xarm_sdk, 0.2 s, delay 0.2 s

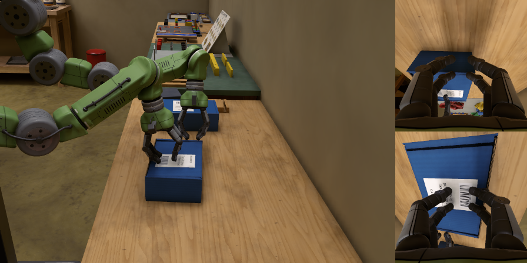R 511 -18 97, 22 -2 -97, -97 7 -22, 31, tips 18 -24 147, 18 22 146, -18 23 146, -18 -24 147. L 598 137 89, -2 -32 -95, 100 -7 0, 22, tips 19 19 147, 18 -19 147, -18 -19 147, -18 18 147. Base. Camera 531 -946 603, 7 91 -42, 100 -6 4
right.set_servo_cartesian([511.2, -17.9, 96.5, -167.1, 0.0, -94.2])
right.set_gripper_position(206)
right.move_thumb(18.5, -24.3, 146.9)
right.move_index(18.4, 22.3, 146.3)
right.move_middle(-18.4, 22.9, 146.2)
right.move_ring(-18.4, -23.9, 146.9)
left.set_servo_cartesian([597.6, 137.5, 88.6, 179.9, 18.6, 86.1])
left.set_gripper_position(149)
left.move_thumb(18.8, 19.2, 146.7)
left.move_index(18.4, -18.8, 146.9)
left.move_middle(-18.4, -19.1, 146.8)
left.move_ring(-18.4, 18.4, 146.9)
base.move(0.0, 0.0, 0.0)

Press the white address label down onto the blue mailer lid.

right.set_servo_cartesian([509.5, -22.1, 113.4, -166.5, 0.1, -94.2])
right.set_gripper_position(273)
right.move_thumb(18.5, -25.4, 146.9)
right.move_index(18.4, 33.1, 148.4)
right.move_middle(-18.4, 30.1, 147.3)
right.move_ring(-18.4, -25.4, 146.9)
left.set_servo_cartesian([597.7, 140.3, 100.0, 179.8, 17.8, 86.1])
left.set_gripper_position(152)
left.move_thumb(18.8, 20.3, 146.7)
left.move_index(18.4, -19.5, 146.9)
left.move_middle(-18.4, -18.5, 148.0)
left.move_ring(-18.4, 22.8, 147.9)
